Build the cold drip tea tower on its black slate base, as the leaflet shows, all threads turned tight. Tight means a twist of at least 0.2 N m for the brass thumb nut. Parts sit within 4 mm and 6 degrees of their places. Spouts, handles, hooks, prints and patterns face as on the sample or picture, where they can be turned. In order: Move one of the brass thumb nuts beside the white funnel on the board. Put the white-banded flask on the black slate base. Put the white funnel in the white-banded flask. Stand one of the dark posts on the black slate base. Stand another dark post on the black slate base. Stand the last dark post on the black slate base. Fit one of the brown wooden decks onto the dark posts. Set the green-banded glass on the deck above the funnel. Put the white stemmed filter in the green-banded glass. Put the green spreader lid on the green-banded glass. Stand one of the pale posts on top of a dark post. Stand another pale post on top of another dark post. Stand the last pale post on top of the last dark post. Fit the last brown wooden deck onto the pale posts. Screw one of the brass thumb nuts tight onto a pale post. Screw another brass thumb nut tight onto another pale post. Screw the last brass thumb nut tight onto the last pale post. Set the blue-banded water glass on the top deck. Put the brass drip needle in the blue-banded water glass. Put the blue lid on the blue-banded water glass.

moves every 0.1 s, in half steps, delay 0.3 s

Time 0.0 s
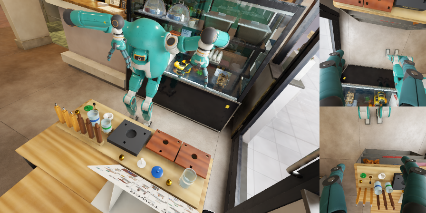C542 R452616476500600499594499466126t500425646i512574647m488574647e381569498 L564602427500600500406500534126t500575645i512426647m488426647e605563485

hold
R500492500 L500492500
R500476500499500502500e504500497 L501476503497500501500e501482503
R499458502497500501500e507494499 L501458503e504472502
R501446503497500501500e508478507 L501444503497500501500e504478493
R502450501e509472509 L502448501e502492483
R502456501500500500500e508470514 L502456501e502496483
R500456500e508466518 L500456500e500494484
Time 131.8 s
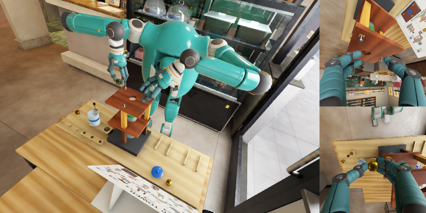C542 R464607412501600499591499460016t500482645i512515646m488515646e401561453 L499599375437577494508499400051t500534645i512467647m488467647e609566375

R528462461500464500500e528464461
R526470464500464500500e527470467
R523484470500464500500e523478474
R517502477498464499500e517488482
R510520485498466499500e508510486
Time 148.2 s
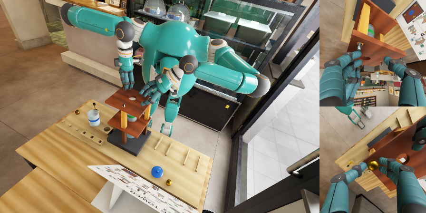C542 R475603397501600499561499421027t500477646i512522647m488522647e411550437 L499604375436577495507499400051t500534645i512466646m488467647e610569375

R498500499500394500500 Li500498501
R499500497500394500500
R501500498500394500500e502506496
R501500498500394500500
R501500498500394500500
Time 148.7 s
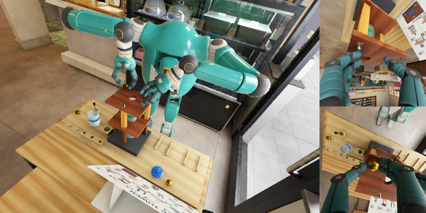C542 R475603397501600499600499499027t500477646i512522647m488522647e411553437 L499604375436576495507499400051t500534645i512466647m488467647e610569375

R500502500500394500500 Li500498501
R500500500500394500500
R501500498500394500500e502506496
R501500498498394499500
R502500501498394499500
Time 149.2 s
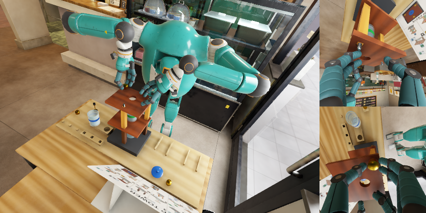C542 R475603397501600500545500589027t500477646i512522647m488522647e411556435 L499604375436576495507499400051t500534645i512466647m488467647e610569375

R502502501499394502500
R500502500499400502500
R500500500500438500500
hold
hold
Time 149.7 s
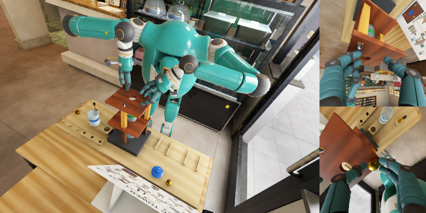C542 R476603397501600500458501591027t500477646i512522647m488522647e412559434 L499604375436577495507499400051t500534645i512466647m488467647e610569375

R500500500500500500500
hold
Rt500505500i500495500m500495500
Rt500506500i500494500 Li500498500
Rm500495500
R499500497500502500500t500506498i500495499m500496499
Rt500508496i500493497m500494497
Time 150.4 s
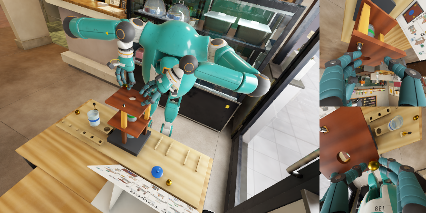C542 R476603397501600499427501569026t500478646i512521647m488522647e412561434 L499604375436576495507499400051t500534645i512466647m488467647e610569375

R500502500500502500500t500506497i500495498m500496498
R500500500500510500500t500505498i500495498m500496499
R498500499500546500500t500507498i500494498m500495499e498488504
R498500499501586498500t500509498i500493498m500494499
R498500499501602498500t500509497m500493498 Li500498501
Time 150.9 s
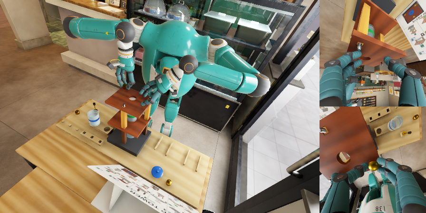C542 R476603397501600499428501570018t500482645i512517647m488517646e412561434 L499604375436576495507499400051t500534645i512466646m488467647e610569375

R498500499500606500500i500493498
R498500499500608500500t500508497m500494498
R500500500500608500500t500507497i500494498m500495498e500484504
R500500500502608501500t500506498m500495499
R499500502500608500500m500496499
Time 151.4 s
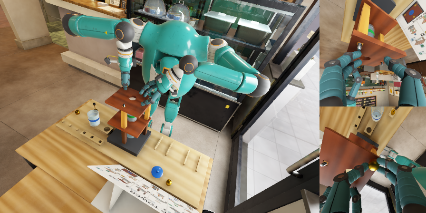C542 R475603397501600499494501600017t500483645i512517647m488517647e411558435 L499604375436577495507499400051t500534645i512466646m488467647e610569375

R499500502500608500500
R500500500501606498500i500495499e497486505
R500500500501606498500
R500500500500608500500
R500500500500608500500
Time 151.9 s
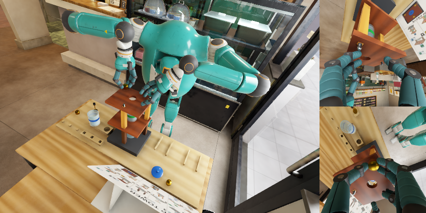C542 R475603397501600499576500565018t500482646i512517647m488517647e411555436 L499604375436577495507499400051t500534645i512466646m488467647e610569375

R500500500500608500500t500506498e500484504
R502500501500608500500
R502500501501608498500t500505498i500496498m500497499
R501500498501608498500
R501500498500608500500i500497499e504484502
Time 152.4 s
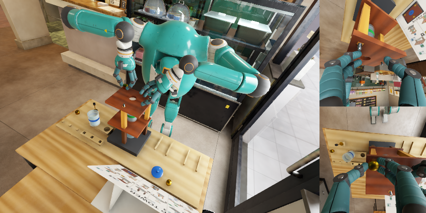C542 R475603397501600499592499460018t500482646i512517647m488517647e411551437 L499604375436577495507499400051t500534645i512467646m488467647e610569375

R503500499500606500500t500507498i500496499
R502500501500606500500t500509498i500495499m500495499 Li500497501
R500500500501608498500t500509497i500494498
R501500498501608498500t500508497m500495498e503484504
R501500498500608500500t500506497i500495498
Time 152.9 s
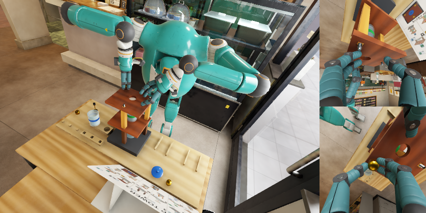C542 R475603397501600499514499401018t500482646i512517647m488517647e411548438 L499604375436577495507499400051t500534645i512467646m488467647e610569375

R501500498500608500500t500505499i500496499m500497499
R501500498502608501500t500504499i500497499
R501500498502608501500t500506498i500496499m500496499e504484502
R499500497500608500500
R499500497500600500500t500505498m500496499 Li500497501
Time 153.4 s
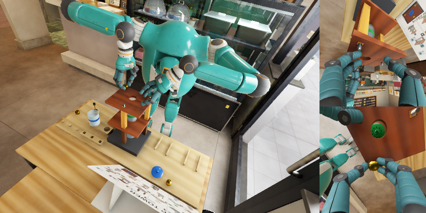C542 R476604397501600499423500436018t500482645i512517647m488517646e412544438 L499604375436577495507499400051t500534645i512467647m488467647e610569375

R498500499500562500500i500496499
R500500500m500497499
hold
R500500500500500500500
hold
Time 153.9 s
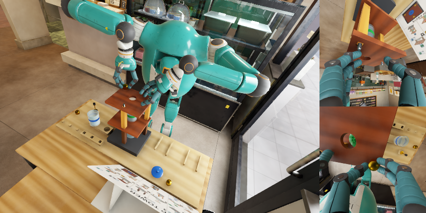C542 R476604397501600500402501518018t500482646i512517647m488517647e413541439 L499604375436576495507499400051t500534645i512466647m488467647e610569375

Rt500504499i500497499
Rt500501500i500499500m500499500
R500500500500498500500t500499500i500501500m500501500
R500500500500494500500t500498500i500502500m500502500
R500502500500482500500t500497500i500504500m500504500
R500502500500446500500t500496500i500504500m500504500
R500500500500412500500e498506499
R498500499500398500500
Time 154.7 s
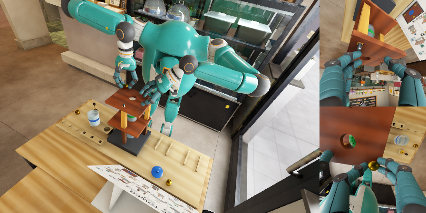C542 R476603397501600499402501518021t500481646i512518647m488519647e413541439 L499604375436577495507499400051t500534645i512466647m488467647e610569375

R497500501500394500500
R499500502500394500500
R499500502500394500500i500500499
R498500499500394500500e498508499
R498502499500392500500
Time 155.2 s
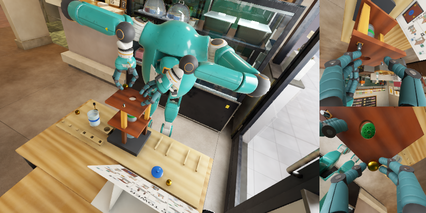C542 R476604397501600499412500453028t500477646i512522647m488522647e412544438 L499604375436576495507499400051t500534645i512466647m488467647e610569375

R498500499500394500500
R497500501500394500500
R498500499500394500500
R500502500500394500500e499508497
R498502499500394500500 Li500498501
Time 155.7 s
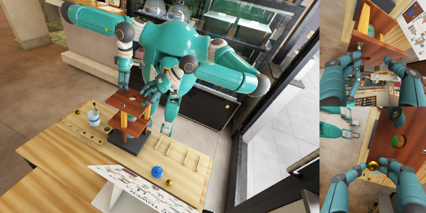C542 R475604397501600500504500400028t500477646i512522646m488522647e412548438 L499604375436576495507499400051t500534645i512466647m488467647e610569375

R498500499500392500500
R499500497500392500500
R501500498500394500500
R501500498500394500500e499506497
R499500497500394500500
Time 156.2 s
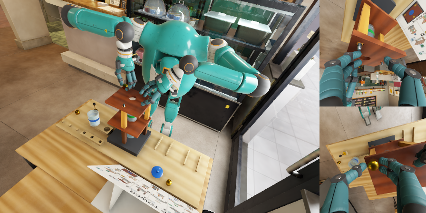C542 R475604397501600500587499450028t500477646i512522646m488522647e411551437 L499604375436576495507499400051t500534645i512466647m488467647e610569375

R499500497500394500500
R501500498500392500500
R501500498500394500500
R500502500500394500500e500506500
R500500500498394499500 Li500498500
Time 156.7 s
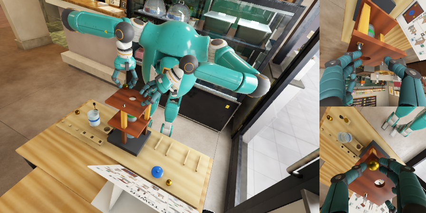C542 R475604397501600500589499547028t500477646i512522646m488522647e411554436 L499604375436577495507499400051t500534645i512466647m488467647e610569375

R500500500498394499500
R500502500500392500500
R501500498500394500500
R503500499499394502500
R502500501500400500500e502506496 Li500498501
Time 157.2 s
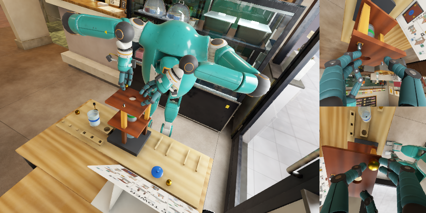C542 R475604397501600499508500600028t500477646i512522646m488522647e411557436 L499604375436576495507499400051t500534645i512466646m488467647e610569375

R500500500500438500500
hold
hold
R500502500500500500500
hold
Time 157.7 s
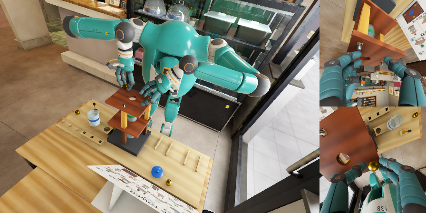C542 R476604397501600500429501570028t500477646i512522646m488522647e412560434 L499604375436576495507499400051t500534645i512466646m488467647e610569375

R500500500t500505499i500496500m500495499
Rt500506499m500494499
Ri500496501m500494500
R500500500500502500500t500501500i500500501m500499500
Rt500506498i500496499m500496499
Rt500510496i500493497m500492497
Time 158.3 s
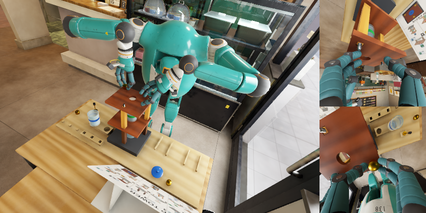C542 R476604397501600499428501569021t500481645i512519646m488519646e412560434 L499604375436577495507499400051t500534645i512466646m488467647e610569375

R500500500500508500500m500493497
R500500500500546500500t500510496i500493497m500492497
R500500500500586500500i500493498m500491498 Li500498501
R498500499500604500500
R498498499501608498500m500492497e497484505
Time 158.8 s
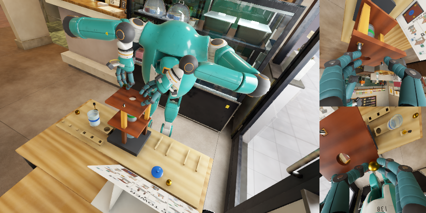C542 R476604397501600499434501575017t500483645i512517646m488517646e412560434 L499604375436577495507499400051t500534645i512466646m488467647e610569375

R500500500501608498500m500492497
R500500500500608500500
R500498500500608500500
R500500500500608500500e500484504
R500500500500606500500
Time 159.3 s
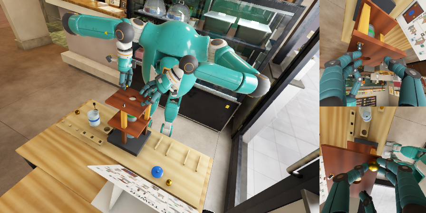C542 R475604397501600500525500597017t500483645i512517646m488517646e411557435 L499604375436577495507499400051t500534645i512466646m488467647e610569375

R500498500500606500500t500512496i500492498m500491497
R500500500501608498500t500511496i500493498m500492497
R500500500501608498500t500512496m500491497e500484504
R500500500500608500500
R500500500500608500500t500510496i500494498m500492497
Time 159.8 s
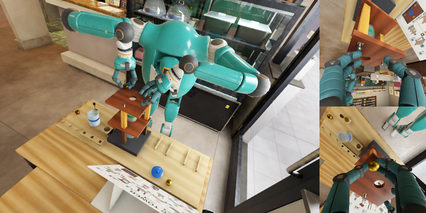C542 R475604397501600499592500539017t500483645i512517646m488517646e411554436 L499604375436577495507499400051t500534645i512467646m488467647e610569375

R500500500500608500500
R502500501502608501500t500509497i500495499m500493498
R503500499501608498500t500507498i500497499m500495498e504484502
R501500498500606500500
R500500500500608500500
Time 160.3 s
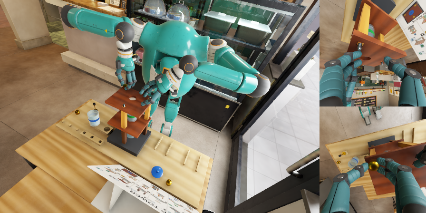C542 R475604398501600499575499434016t500483645i512517646m488517646e411551437 L499604375436577495507499400051t500534645i512467647m488467647e610569375

R501500498500608500500t500507498 Li500497501
R501500498500608500500t500506498i500497499e503484504
R501500498500608500500
R501500498500608500500
R501500498501606498500 Li500497501
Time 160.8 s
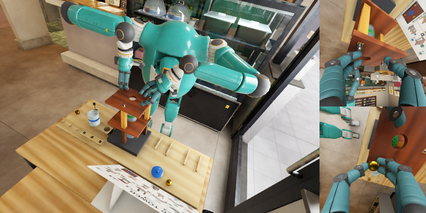C542 R476604398501600499493499400017t500483645i512517646m488517646e411548438 L499604375436577495507499400051t500534645i512467647m488467647e610569375

R501500498501608498500
R500500500500608500500e502482505
R500500500500606500500
R499500497502600501500
R499500497502562501500
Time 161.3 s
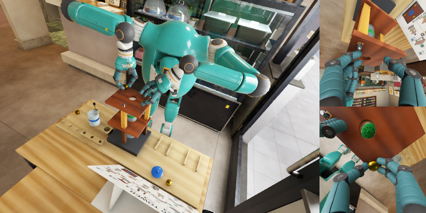C542 R476604397501600500411501454017t500483645i512517646m488517646e412544438 L499604375436577495507499400051t500534645i512467647m488467647e610569375

R500500500500522500500
hold
hold
Rt500505498i500498499m500496499
R500500500500498500500t500502500i500499500m500499500
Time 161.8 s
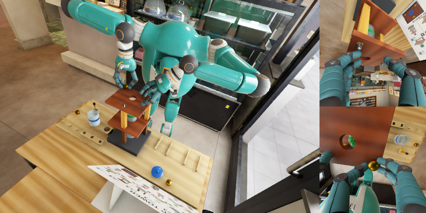C542 R476604397501600500402501521017t500483645i512517646m488517646e413542439 L499604375436577495507499400051t500534645i512466647m488467647e610569375

R500500500500492500500t500499500i500501500m500501500
R500500500500482500500t500498500i500502500m500502500
R500500500500448500500t500496500i500503500m500503500
R499500502500414500500i500503500m500503500e498506499
R499500502500400500500
R497500501500398500500t500498500
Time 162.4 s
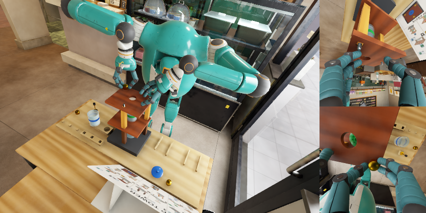C542 R476604397501600500400501508021t500481646i512519647m488519646e413542439 L499604375436576495507499400051t500534645i512466647m488467647e610569375

R498502499500398500500
R498502499500396500500
R497500501500396500500e497506501
R497500501498398499500
R500500500498398499500 Li500498500
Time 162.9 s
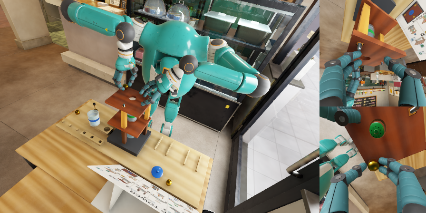C542 R476604397501600500428500431027t500477646i512522647m488521647e412545438 L499604375436577495507499400051t500534645i512466647m488467647e610569375

R498500499500396500500
R498500499500396500500
R498500499500396500500e502508496
R498500499500396500500
R499500497500398500500
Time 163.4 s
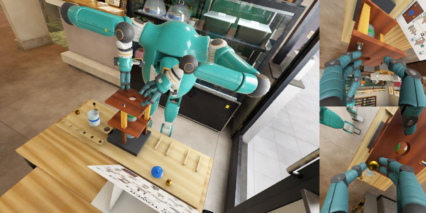C542 R475604398501600500527499404027t500477646i512522647m488521647e411548438 L499604375436577495507499400051t500534645i512466646m488467647e610569375

R501502498500398500500 Li500498501
R501502498500396500500e500508496
R499500497499396502500
R499500497499398502500
R501500498500398500500
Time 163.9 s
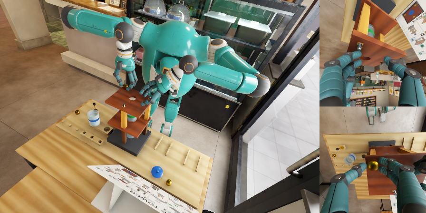C542 R475604397501600500595499469027t500477646i512522647m488522647e411552437 L499604375436577495507499400051t500534645i512466646m488467647e610569375

R501500498500396500500
R500500500500396500500e500508500
R502500501500396500500
R503500499500396500500
R501502498500398500500
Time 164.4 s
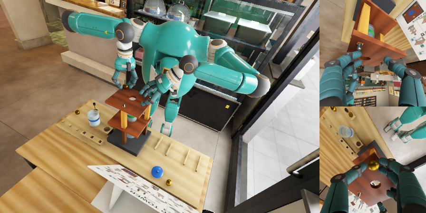C542 R475604397500600499579500562027t500477646i512522647m488522647e411555436 L499604375436577495507499400051t500534645i512466646m488467647e610569375

R500502500500398500500e499508497 Li500498501
R500500500500404500500
R500500500500440500500
hold
R500500500500496500500
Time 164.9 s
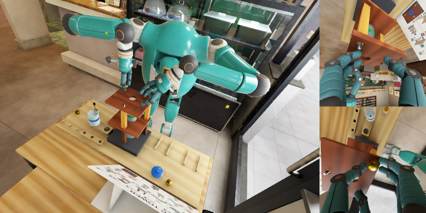C542 R476604397501600500503500600027t500477646i512522647m488522647e411558435 L499604375436576495507499400051t500534645i512466647m488467647e610569375

hold
hold
R501500498500502500500t500505500i500495500m500496500
Rm500495500
Rt500505500i500495500
R500500500500502500500t500505500i500499500m500495500
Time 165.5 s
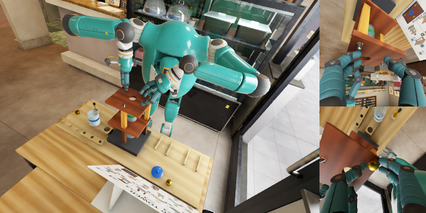C542 R476604397501600500476501597027t500477646i512522647m488522647e411558435 L499604375436577495507499400051t500534645i512466647m488467647e610569375

Rt500501500m500495500
R500502500500508500500t500502499i500498499m500499499
R498502499500546500500t500512495i500489496m500492497
R498502499500584500500t500522489i500482493m500485493
R498500499500602500500t500528485i500477490m500479490e500484504
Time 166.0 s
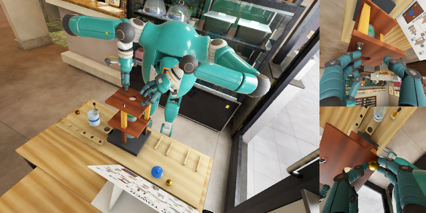C542 R476604397501600500477501597019t500482646i512519647m488517647e412558435 L499604375436577495507499400051t500534645i512466647m488467647e610569375

R498500499500606500500i500478491
R498498499500606500500m500480492
R497498501500604500500m500481492
R499498502500604500500
R499498502500606500500e499484506
